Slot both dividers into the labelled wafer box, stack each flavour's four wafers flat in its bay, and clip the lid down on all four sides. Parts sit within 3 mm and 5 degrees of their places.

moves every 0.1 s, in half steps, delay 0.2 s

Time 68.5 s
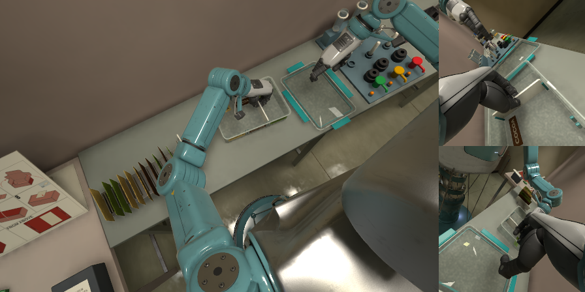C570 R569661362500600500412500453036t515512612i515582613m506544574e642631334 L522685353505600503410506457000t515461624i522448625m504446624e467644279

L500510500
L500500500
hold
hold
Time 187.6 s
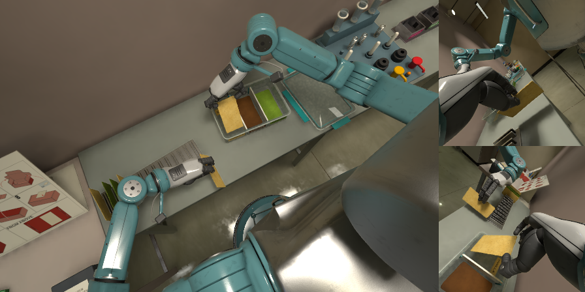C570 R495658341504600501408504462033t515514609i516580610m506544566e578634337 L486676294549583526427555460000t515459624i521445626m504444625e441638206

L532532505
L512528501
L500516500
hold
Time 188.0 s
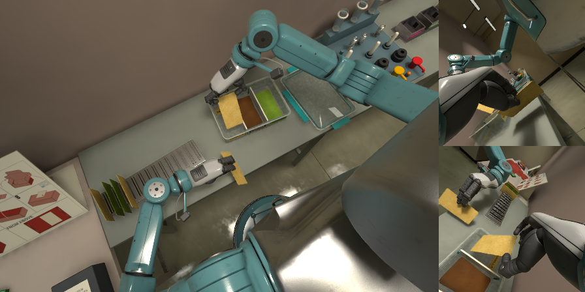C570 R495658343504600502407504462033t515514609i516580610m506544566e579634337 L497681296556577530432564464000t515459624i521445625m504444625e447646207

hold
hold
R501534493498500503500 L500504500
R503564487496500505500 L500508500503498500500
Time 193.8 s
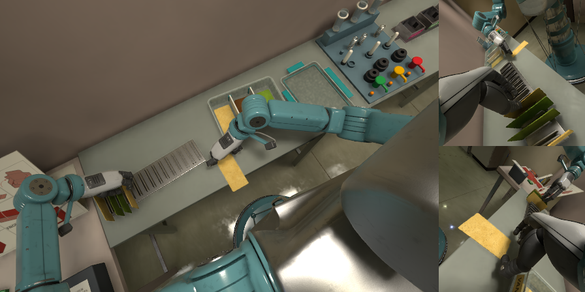C570 R493690307501600500411501454036t515512612i516582612m506543574e582654318 L418675281500600501415501447014t515467625i521439626m504439625e427615209

R497524500 L499520502498502499500
R500520500 L498510499499502502500
R500512500 L498504499499500502500
Ri499500500
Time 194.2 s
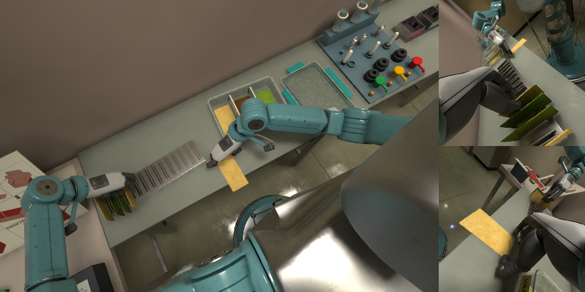C570 R492695307501600500412501452036t515512612i516582612m506543574e582655317 L418680281501600500415501448014t515467625i521439626m504439625e427618211

hold
R502506501500500500500i499500501
hold
Rt500500499i500499500 Lt500498500i500502500
Rt501505495i501495495 Lt500493500i500506500m500505500
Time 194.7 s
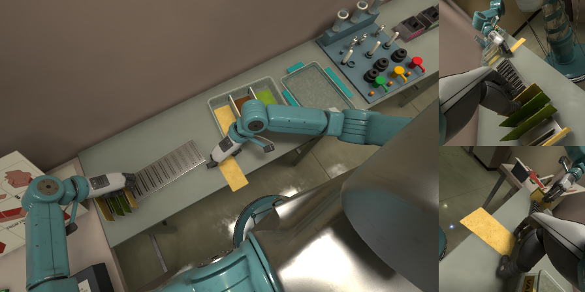C570 R492695307500600500412500452036t515512611i515581612m506543574e582655317 L418680281500600500415500448014t515467625i521439626m504439625e427618211

R503506500 Li500506500
Lt500494500i500507500m500505500
Rt499500502i500498501 Lt500494500i500506500m500505500
Rt499501502i500496501m500500497 Li500505499m500505500
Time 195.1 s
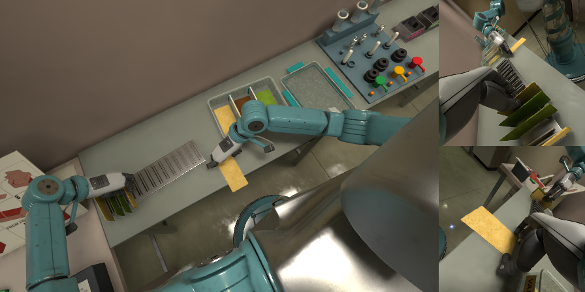C570 R493696307500600500412500452032t516515608i515581609m506543574e583655317 L418680281500600500415500448002t515461625i521445626m504443625e427618211

Ri500495501 Lt500498499m500503500
R500494503t500504499i501495498m500500497 L500494500t500494497i499506498m500500499
R501484506m500500497 L500482500i499505498
R500464510m500500497 L512470501502500497500
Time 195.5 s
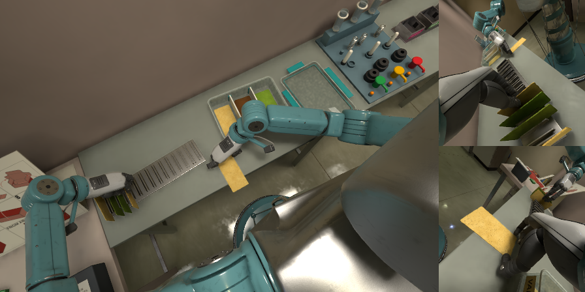C570 R493696307501600500412501452033t515514610i515579610m506543571e583655317 L418680281500600500415500448000t515461625i522447626m504446626e427618211

R501442516i500497499m500500497 L530466503505500494500
R502426520 L557474511507502488500e498478486
R503416522m500500497 L582490515510502480500
R502412524 L598500518513502477500
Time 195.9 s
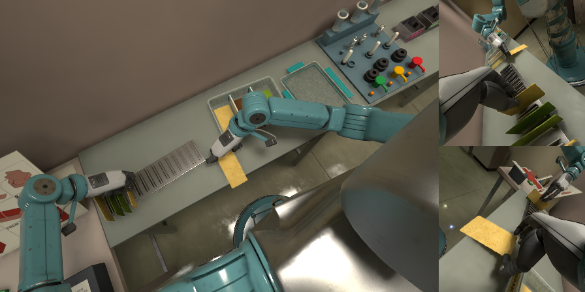C570 R493685310500600500412500452033t515514609i516579609m506544568e582652321 L424674282505600503415505448000t515460625i521447626m504445625e427613208

R500412526 L601504517513502477500
R501418534 L601504520514502475500
R503426548500502500500 L601504520514502475500
R504444566501506498500 L601504517514502475500e518540493
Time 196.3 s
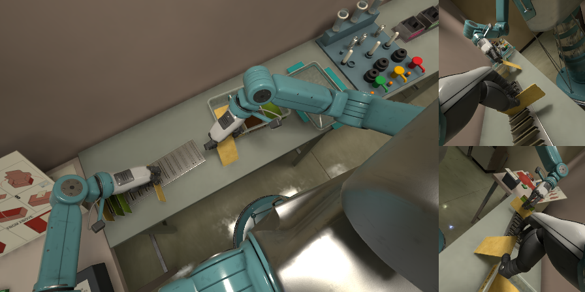C570 R493666316500600500412500452033t515514609i516579609m506544566e578645327 L446674286521597512416524451000t515460625i521447626m504444625e429617205

R505466585501510496500 L601504517513502477500
R506486591501512496500 L601504520513502477500
R505498585502510497500 L601504520514502475500
R505502565501508498500 L601504517514502475500
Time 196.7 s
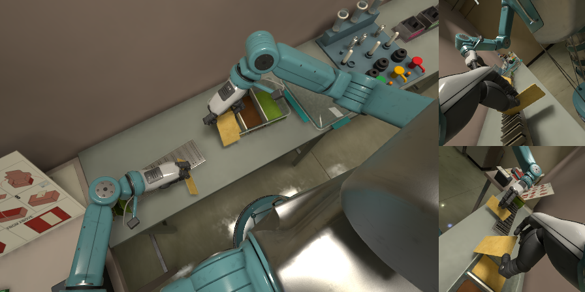C570 R494658332502600501409502458033t515514609i516579609m506544566e578637334 L469675291538590520421543455000t515460625i521447626m504444625e433627204

R503502542501506498500 L601506517514502478500
R502502524 L591514517513502480500e540556511
L575524515511502483500t502494499i500503499m500502499
L547530508507502488500
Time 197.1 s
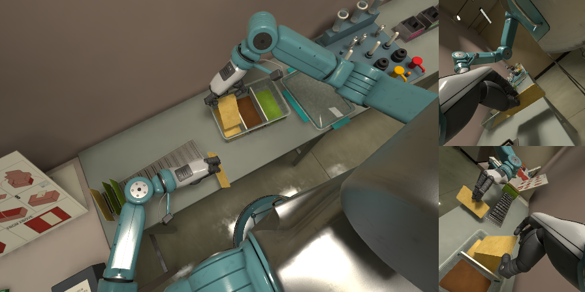C570 R495658343504600501408504462033t515514609i516579609m506544566e578634336 L490676295552580528429559462000t515460625i521447626m504444625e442640206

L520532503
L504522501
L500510500
hold
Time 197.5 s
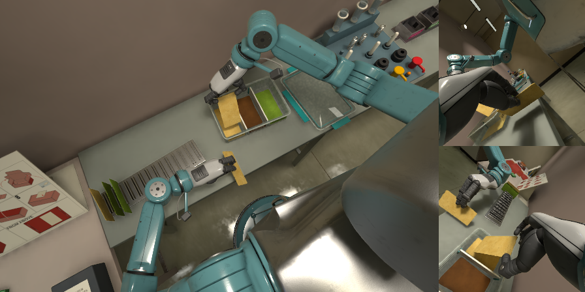C570 R495658343504600502408504462033t515514609i516579609m506544566e578634336 L497682296557576530432564464000t515460625i521447626m504445625e447646207

hold
R504524488 L500504500496496499500
R508550476 L500510500494494498500
R510558475 L502512501495492496500
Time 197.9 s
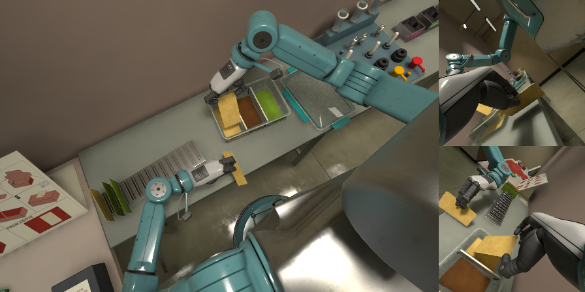C570 R495660342503600502408504462033t515514609i516579609m506544566e579635336 L497682296557577530433564463000t515460625i521447626m504445625e447646207

R505548486 L502510501495492496500
R495534509 L500506500
R487522533
R479518550
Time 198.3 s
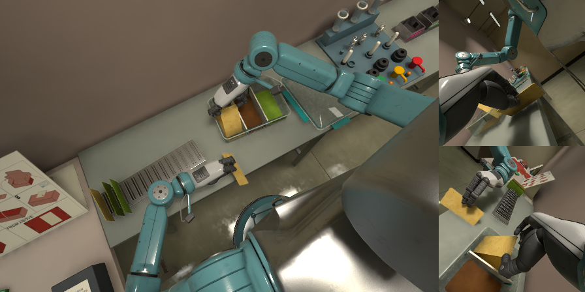C570 R496670340504600502408504462033t515514609i516579609m506544566e581641333 L497684296557577530436564457000t515460625i521447626m504445625e448647206

R478522554
R482528547500500500500
R487534533e482484504
R495536514e496492505
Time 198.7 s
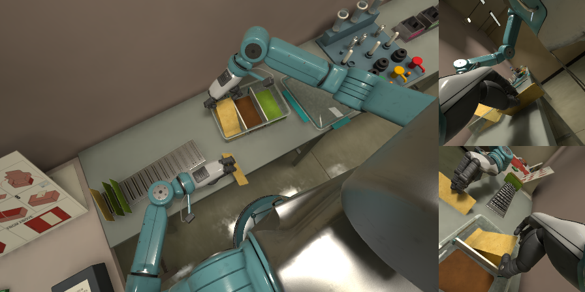C570 R492675350504600501408504462033t515514609i516579609m506544566e576636334 L497684296557577530436564457000t515460625i521447626m504445625e448647206

R501534498e507504501
R503522492
R502512494
R501506498
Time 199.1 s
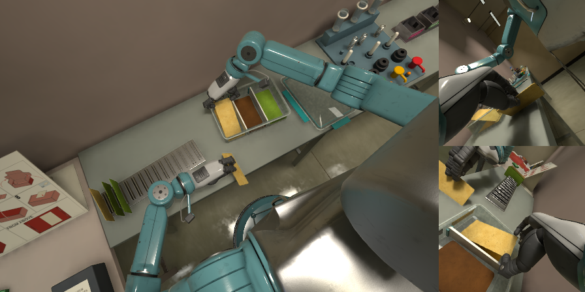C570 R492682351504600501408504462033t515514609i516579609m506544566e576636334 L497684296557577530436564458000t515460625i521447626m504445625e448647206

hold
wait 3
R500500503
hold
hold
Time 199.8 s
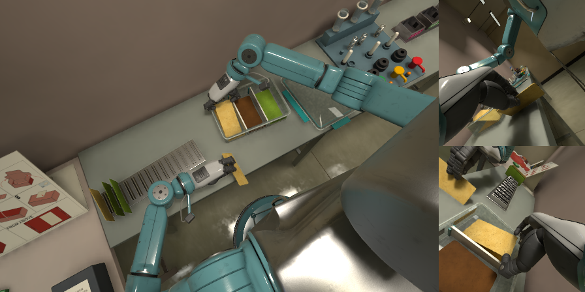C570 R492683351504600501408504462033t515514609i516579609m506544566e576636334 L497684296557577530436564458000t515460625i521447626m504445625e448647206

hold
Rt500502499i500498500 Lt500497499i500502499m500501499
Rt501500500i500499500 L498502499t501500500i500501500m500501500
Rt500499502i500501502 Lt500501500i500499500m500499500
Rt500498503i500502503 Lt500502500i500498500m500498500
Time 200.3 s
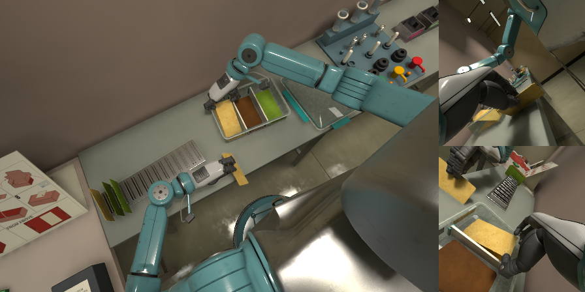C570 R492682351504600501408504462033t515514609i515580609m506544566e576636334 L497684296557577530436564458000t515460625i522446626m504445625e448647206

Rm500500501 Lt500502500i500497500m500497500
Ri500501502m500500504 Lt500503500i500497500m500496500
Rm500500506 Lt500507499i500493499m500493500
Rm500500506 Lt500505499m500496500
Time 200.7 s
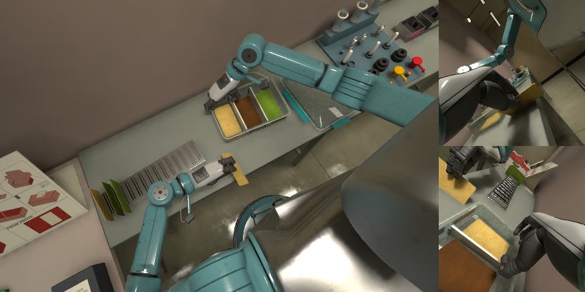C570 R492682351504600501408504462036t516512612i515582612m506544566e576636334 L497685296557577530436564458005t515462625i522444626m504442625e449647206

R500500500 Li500496499m500499500
hold
hold
R500488500 L494500498
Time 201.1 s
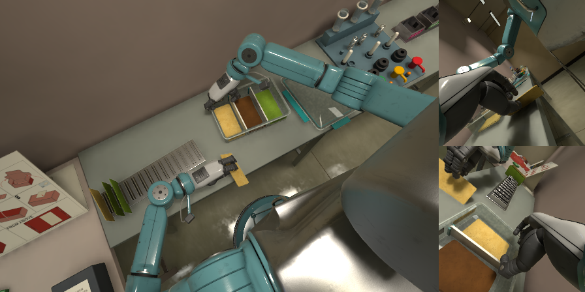C570 R492682351504600501408504462036t516512612i515582613m506543573e576636334 L497685296557577530436564458015t515468624i522438625m504438625e449647206

R499476494 L486498495
R502470468500498500500m500500501 L482492491
R502476438499496502500 L480480490
R502488416499494502500 L479462488
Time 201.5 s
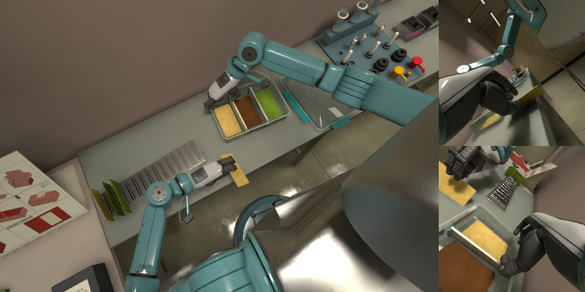C570 R492679350504600501408504462036t516512612i515582613m506543573e577636334 L495684295557577530436564458014t515468624i522438625m504439625e448646205

R503496401499494502500 L470450487499500502500
R501502394499494502500 L448450482495500506500
R502504393499494502500 L426458481493500512500e454432487
R501508394499492502500m500500501 L409474480490500520500
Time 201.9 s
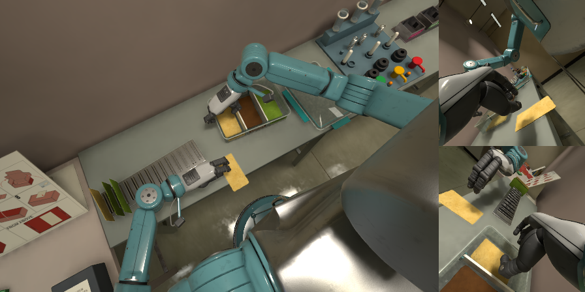C570 R492677331502600501409503458036t516512612i515582613m506543574e580643330 L489676293556577529435563457014t515468624i522438625m504439625e442638201

R502516403498494503500 L401490481487500523500
R503538431497496500500 L398500482486500525500
R501556463 L397502483486500525500
R499552484500498500500 L398500484486502525500e471448511
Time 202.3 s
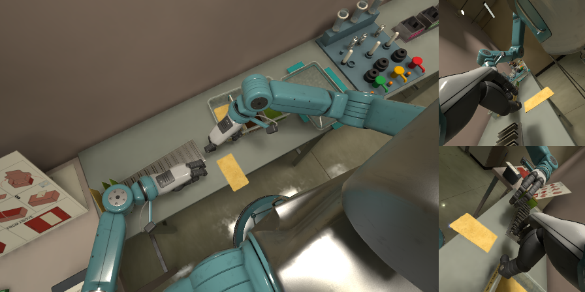C570 R493679310500600501411501454036t516512612i515582613m506543574e581649324 L469672288544587523427549452014t515468624i522438625m504439625e434624200

R500536497 L398500484488502526500e475450513
R502520501 L398500482488500526500e479456514
L398500482488500526500e483464515
L398502484485500526500
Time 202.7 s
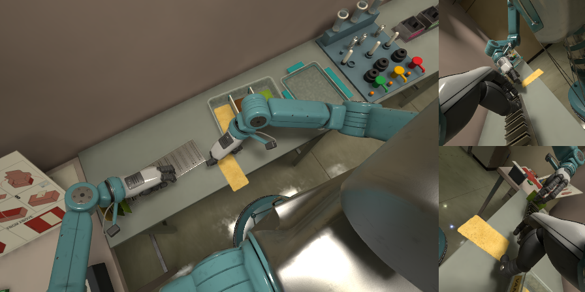C570 R493689307501600501412501453036t516512612i515582613m506543575e582652321 L446672284527595514419531449014t515468624i522438625m504439625e429614203

L398502484485500526500
L405502485487500523500
L418502485490500520500
L446510491493500515500
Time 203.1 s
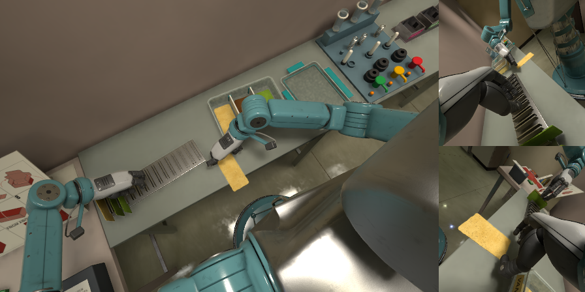C570 R493689307501600500412501453036t516512612i515582613m506543575e583652321 L423672280509599504416510447014t515468624i522438625m504439625e426612207

L474518495495500509500
L491514498
hold
hold
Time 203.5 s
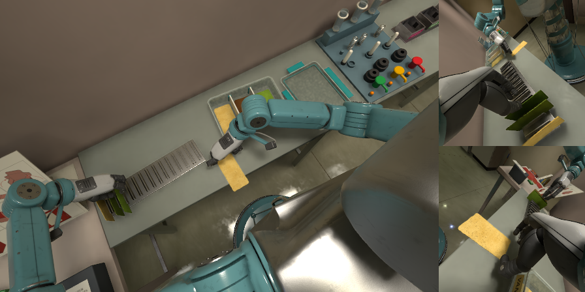C570 R493689307501600500412501453036t516512612i515582613m506543575e583652321 L413675278501600500415500447014t515468624i522438625m504439625e426614210

hold
R500506500499498502500 L502510501
R499514502 L502520501500500503500
R499524502500496500500 L502526501
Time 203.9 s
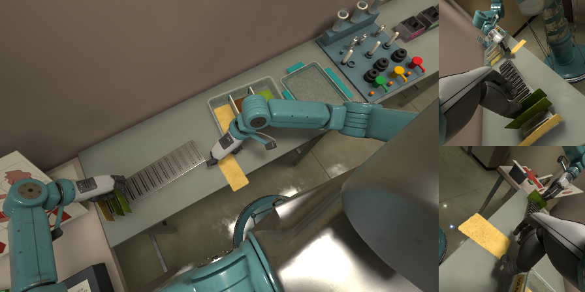C570 R493690307500600500412500453036t516512612i515582613m506543575e583652321 L413676278500600500415500447014t515468624i522438625m504439625e426615210

R498528499500496500500 L501524498500500503500
R498524499 L498516499
R500516500 L495508496501500498500
R500508500
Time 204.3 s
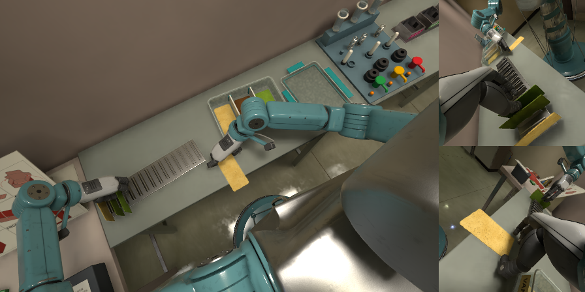C570 R492695307500600500413500451036t516512612i515582613m506543575e583653320 L413680278499600500415499447014t515468624i522438625m504439625e427617210

hold
Rt499500500
hold
Rt500503496i500498496 Lt500498500i499501500m500502500
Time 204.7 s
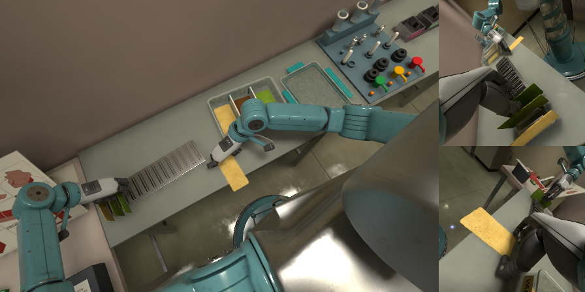C570 R492695307500600500413500451036t516512612i515581613m506543575e583653320 L413681277500600500415500447014t515468624i522438625m504439625e427617210

R500506500t501505495i501495495 Lt500496500i499503500m500505500
R500506500 Lt500496500
R500504500t500501499i500499500 Lt500496500i500504500m500505500
Rt499503500i500496500m500500498 Lt500496500i500504500m500505500
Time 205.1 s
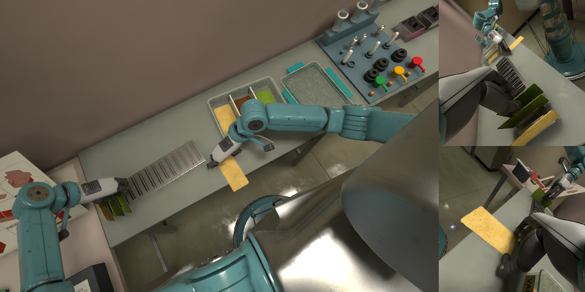C570 R492696307500600500413500451033t517515608i516580609m506543575e583653319 L413681278500600500415500447008t515465624i521440625m504443625e427617210

Rm500500497 Lt500496500i500504500m500505500
R502500501m500500497 L500498500t500496500i500504500m500504500
R502490504m500500497 L500486500t500501500i500504500m501500500
R501476508m500500497 L503474502i500504500
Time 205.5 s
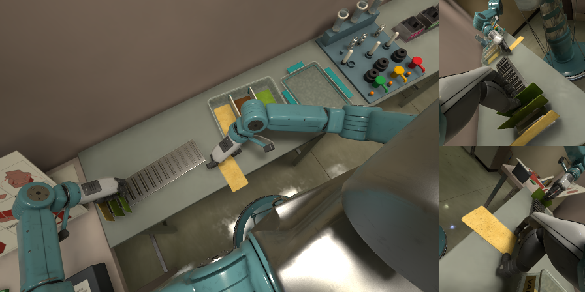C570 R492696307500600500413500451033t516514608i515580609m506543572e583653319 L413680278500600500415500447001t515462625i521445625m504447626e427617210

R500454513 L522468504504500495500t500496499i500501500m500502499
R501434518m500500497 L547470508506502489500t500493498i500500499m500503499
R501420521 L575480515508502483500e499480484
R502414524 L595496521512502479500i500501499e503492482
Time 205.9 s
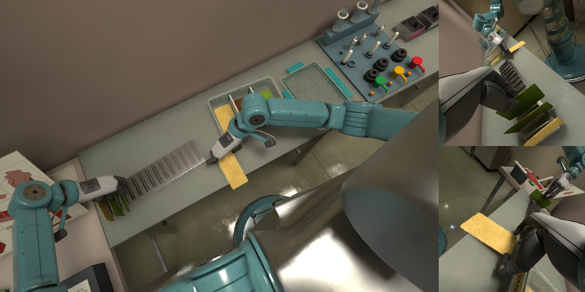C570 R493687310500600500413500451033t516514609i515580609m506544569e582651323 L418674279503600502415504447000t515461624i521446625m504447625e427613208

R500410526m500501498 L605504521513502477500t500496499i500503499
R502412527 L607504522514504475500
R502418537500502497500 L607502522514504475500
R502430552500504497500 L607504522514502475500
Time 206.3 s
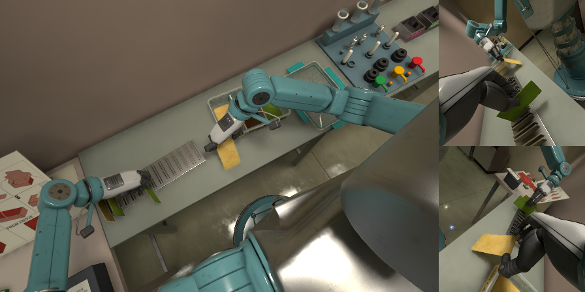C570 R493669315500600500413500451033t516514609i515580609m506544566e580644329 L440674283519598511416521450000t515461624i521446625m504448625e428614204

R504452574501508498500 L604504523513502477500e519544495
R507476589501512498500 L604504523514502478500e521546499
R506492591501514496500 L606504524514502478500e527556501
R506500581501512496500 L607506522514502475500e532562505
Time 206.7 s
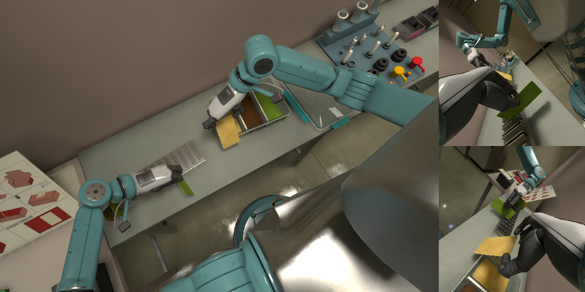C570 R494658330502600501410502456033t516514609i515580609m506545566e579636335 L463675289535592519420540455000t515461624i521446625m504448625e432623203

R503502558501508498500 L605506521514504475500
R503502535503506500500 L602506521513504477500
R502500517 L591516520512502481500
L572526515509500485500
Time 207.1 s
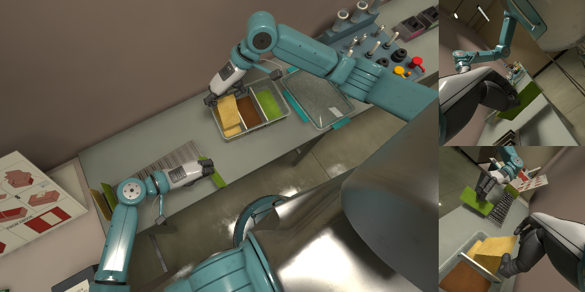C570 R495658343504600501408504462033t516514609i515580609m506545566e579632338 L486676294551582527428557461000t515461624i521446625m504448625e440637205

L542532507505500491500
L516530502502500497500
L502518501
L500508500
